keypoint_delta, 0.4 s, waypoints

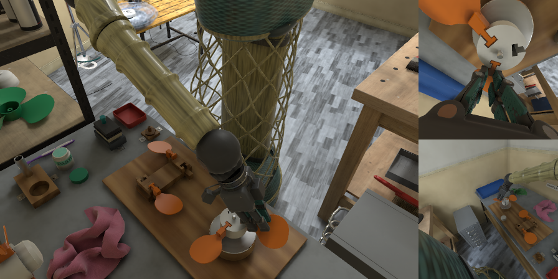R 104 650 385, 40 91 -12, 25 2 97, 13. Base. Camera 775, -1 70 71, 100 1 0

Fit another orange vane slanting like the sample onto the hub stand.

R500501499498500492503499512 B501500500
